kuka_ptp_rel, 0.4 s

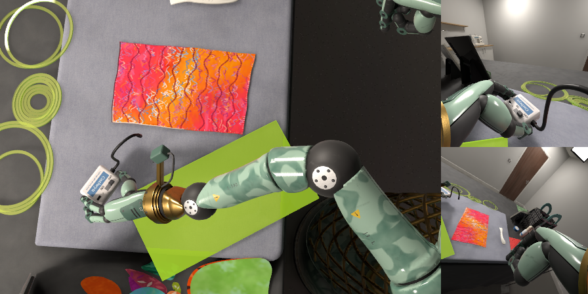R joints 150 23 66 102 -71 -62 69, 396 -20 1173, 3 11 -99, 99 15 5, 0, tips 18 37 67, 15 40 104, 5 37 62. L joints 99 -8 -49 83 -3 16 121, 527 423 942, 71 3 -71, -1 -100 -5, 56, tips 13 -9 105, 17 -79 107, 3 -76 105. Torso joints 718. Camera 332 351 1803, 14 -14 -98, -66 -75 2

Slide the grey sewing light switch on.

R: PTP_REL {A1 -4.72, A2 -1.75, A3 -1.32, A4 0.74, A5 -5.68, A6 9.96, A7 1.35}
L: PTP_REL {A1 6.17, A2 2.57, A3 3.43, A4 10.38, A5 -12.40, A6 19.99, A7 -4.89}
L: GRIP(41.3)
